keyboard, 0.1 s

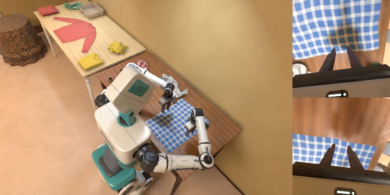R 361 1251 706, -1 100 0, -78 -1 -62, 44. L 196 1251 914, -1 100 -1, -79 -1 -62, 42. Base. Camera 2118, 3 77 64, 100 -3 0

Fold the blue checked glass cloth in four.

R> d3 f9 w9 L> d5 f8 w6
